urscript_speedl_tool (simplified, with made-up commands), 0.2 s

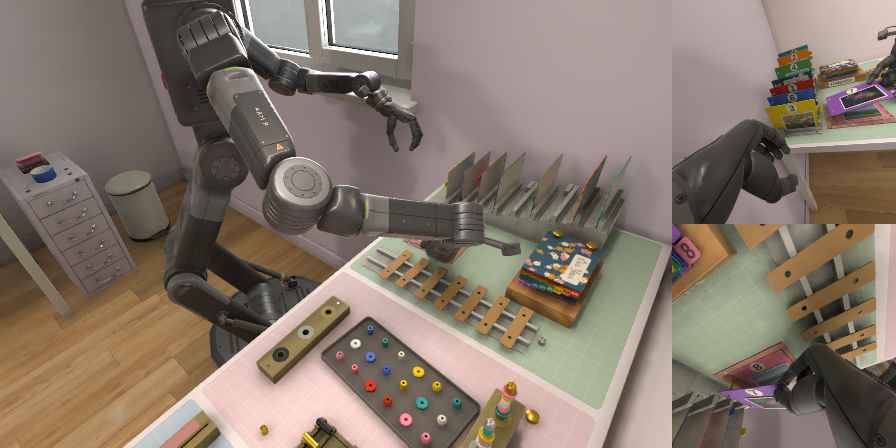R 224 576 702, 26 24 94, -35 93 -14, 0, tips 16 39 124, 17 51 125, 6 45 63, -10 43 56, -22 41 51. L 170 528 1061, 5 93 -37, -94 18 30, 31, tips 15 -24 124, 21 -70 125, 4 -69 125, -12 -70 122, -28 -72 109. Base. Camera 644, -4 60 80, 100 7 0

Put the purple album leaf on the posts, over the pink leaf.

right: speedl(in_tool([0.016, 0.041, 0.016, -0.12, 0.02, 0.07]), a=5)
right: rq_move(255)
right: set_thumb([0.000, 0.000, 0.000])
right: set_index([0.000, 0.000, 0.000])
right: set_middle([0.000, 0.000, 0.000])
right: set_ring([0.000, 0.000, 0.000])
right: set_little([0.000, 0.000, 0.000])
left: speedl(in_tool([0.000, 0.000, 0.000, 0.00, 0.00, 0.00]), a=5)
left: rq_move(173)
left: set_thumb([0.000, 0.000, 0.000])
left: set_index([0.000, 0.000, 0.000])
left: set_middle([0.000, 0.000, 0.000])
left: set_ring([0.000, 0.000, 0.000])
left: set_little([0.000, 0.000, 0.000])
set_base([0.000, 0.000, 0.00])
